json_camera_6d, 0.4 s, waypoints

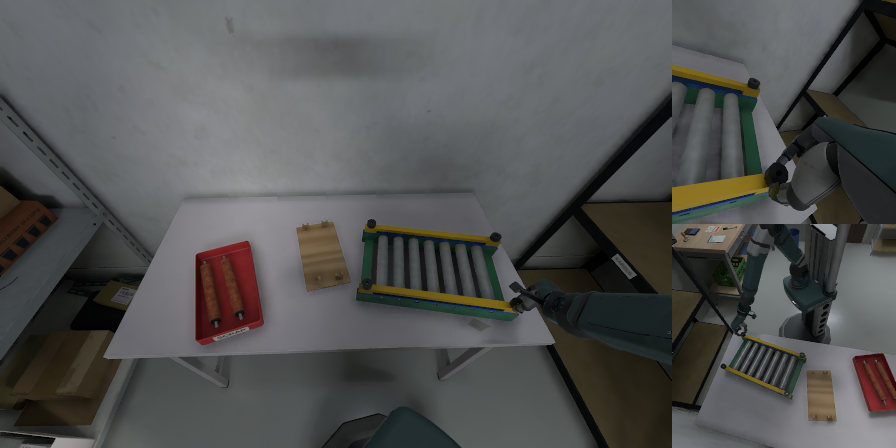R 471 201 674, -12 54 84, 76 -49 43, 12, tips 10 28 124, 17 64 125, 7 45 62. Base. Head 48 49. Camera 742, 0 -66 -75
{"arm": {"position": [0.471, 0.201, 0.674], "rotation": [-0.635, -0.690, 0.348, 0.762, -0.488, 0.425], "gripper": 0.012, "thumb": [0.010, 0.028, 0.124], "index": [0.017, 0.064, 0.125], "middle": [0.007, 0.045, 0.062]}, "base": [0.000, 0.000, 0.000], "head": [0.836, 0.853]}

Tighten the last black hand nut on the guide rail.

{"arm": {"position": [0.473, 0.202, 0.673], "rotation": [-0.582, -0.741, 0.335, 0.801, -0.451, 0.393], "gripper": 0.000, "thumb": [0.022, 0.050, 0.116], "index": [0.019, 0.044, 0.118], "middle": [0.007, 0.044, 0.064]}, "base": [0.000, 0.000, 0.000], "head": [0.836, 0.853]}
